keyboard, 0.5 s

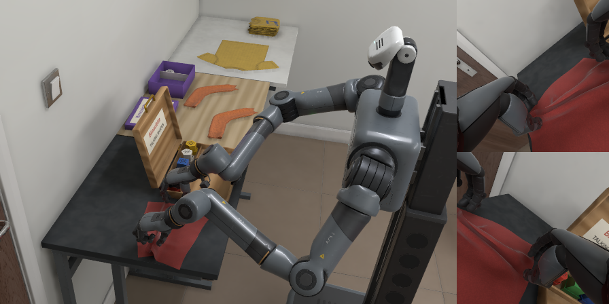R -121 1061 1211, -12 99 0, -97 -11 22, 26, tips 17 26 123, 25 68 125, 6 68 125, -13 40 66. L -169 1061 1029, -11 99 5, 97 12 -22, 26, tips 16 -26 123, 25 -68 124, 6 -68 124, -13 -40 66. Base. Camera 1102, 3 58 81, 100 -5 0

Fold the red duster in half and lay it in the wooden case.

R> r26 L> r26
